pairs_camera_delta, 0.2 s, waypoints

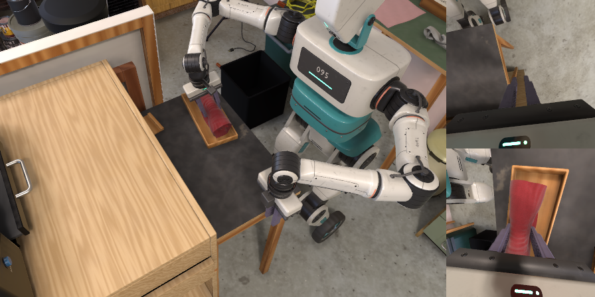R -45 -150 1391, 19 50 84, -89 45 -6, 50. L 140 195 1021, 0 59 81, 50 70 -51, 20. Base. Camera 1064, 1 -59 -81

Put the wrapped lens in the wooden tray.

R: position x=+1 y=-1 z=+0 rotation rx=+0.1 ry=+0.1 rz=-0.1 grip=-20 | L: position x=+0 y=+0 z=+0 | base forward=+0 left=+0 turn_left=+0.0
